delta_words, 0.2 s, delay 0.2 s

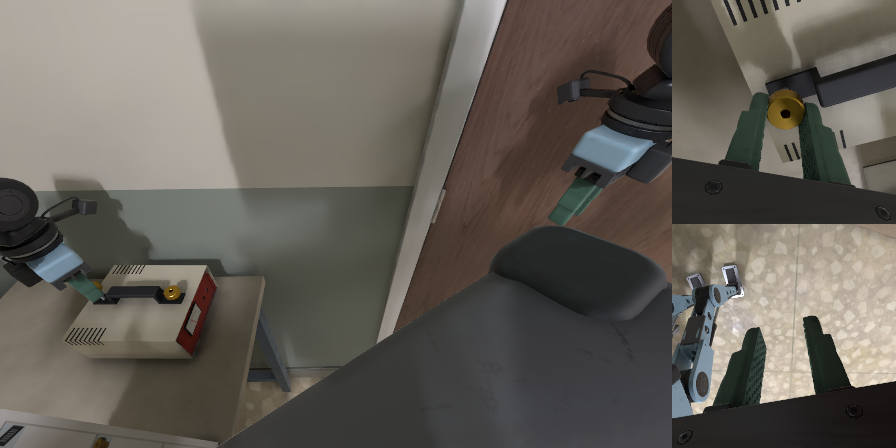R 327 254 285, 0 100 0, 86 0 51, 30. L -452 435 269, 0 100 0, 85 0 -52, 25. Base. Camera 565, 0 70 71, 100 0 0

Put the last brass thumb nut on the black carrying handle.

R right 0 L down 11 tipaway 0 close 25 B500500500
